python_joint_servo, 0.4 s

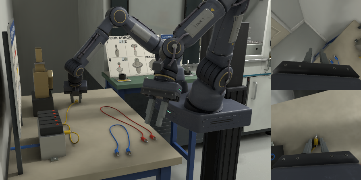R joints -12 56 -16 82 -43 60 130, 534 -288 866, -9 -50 -86, -99 17 0, 27. L joints 16 5 -5 118 -57 30 60, 420 426 1013, 38 32 -87, 65 -76 0, 25. Torso joints 537. Base. Camera 753 1159 1344, -34 -90 -28, -94 35 1
right.servo_j([-0.203, 0.985, -0.285, 1.425, -0.748, 1.039, 2.271])
right.gripper.move(0.027)
left.servo_j([0.282, 0.093, -0.082, 2.064, -0.994, 0.521, 1.040])
left.gripper.move(0.025)
torso.move(0.537)
base.move(0.000, 0.000, 0.000)

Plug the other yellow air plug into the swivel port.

right.servo_j([-0.203, 0.985, -0.284, 1.423, -0.748, 1.042, 2.269])
right.gripper.move(0.002)
